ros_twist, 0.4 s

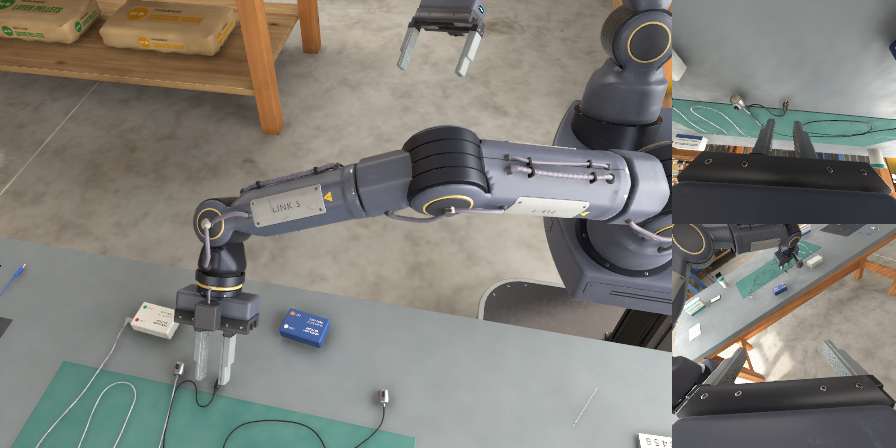R 418 -37 222, 20 78 -59, 88 -41 -25, 110. L 651 515 40, -1 67 -74, -100 -2 0, 26. Camera 342 827 783, 20 -63 -75, -97 -24 -6

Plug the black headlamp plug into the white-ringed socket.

right_twist: {linear: {x: 0.000, y: 0.000, z: 0.000}, angular: {x: 0.00, y: 0.00, z: 0.00}}
right_gripper: {position: 0.110}
left_twist: {linear: {x: -0.003, y: -0.017, z: -0.051}, angular: {x: 0.00, y: 0.00, z: 0.02}}
left_gripper: {position: 0.026}
